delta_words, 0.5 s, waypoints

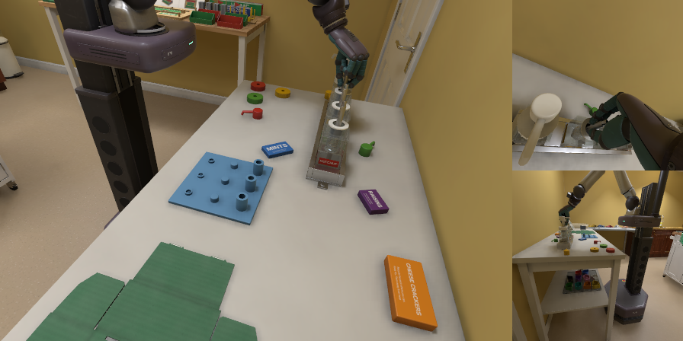R 262 272 733, 0 100 -1, 80 -1 -59, 5, tips 15 34 125, 24 54 126, 7 54 126, -10 41 61, -21 40 55. Base. Camera 1289, 4 63 78, 100 -7 0

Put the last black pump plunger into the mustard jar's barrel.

R down 1 tipaway 0 close 5t500502500i500498499m500498499r500500500l500500500 B500500500
